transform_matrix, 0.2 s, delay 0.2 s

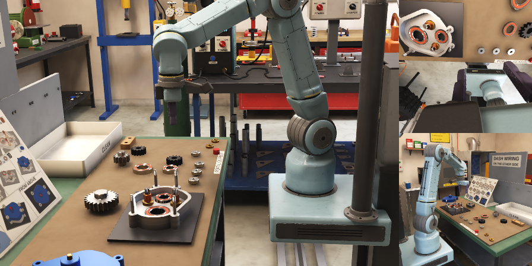R 437 213 220, 1 0 -100, 25 -97 0, 63. Base. Camera 208 1418 563, 13 -95 -30, -99 -12 -3
matrix: 0.968 0.251 0.008 0.437 0.251 -0.968 0.003 0.213 0.009 -0.001 -1.000 0.220; gripper: 0.063
base: 0.000 0.000 0.000

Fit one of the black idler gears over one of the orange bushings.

matrix: 0.899 0.439 0.007 0.449 0.439 -0.899 -0.001 0.124 0.006 0.004 -1.000 0.167
